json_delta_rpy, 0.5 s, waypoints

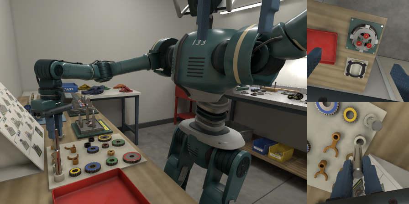R 550 -124 133, 0 0 -100, 78 63 0, 16. L 289 300 433, 0 0 -100, 0 100 0, 110. Base. Camera 564 515 379, -50 -83 -23, -86 51 3

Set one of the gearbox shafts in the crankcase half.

{"right": {"position": {"x": -69.9, "y": -143.7, "z": 32.9}, "rotation": {"roll": 0.0, "pitch": 0.1, "yaw": 0.4}, "grip": 0.00}, "left": {"position": {"x": -0.2, "y": -0.3, "z": 0.1}}, "base": {"forward": 0.0, "left": 0.1, "turn_left": 0.0}}
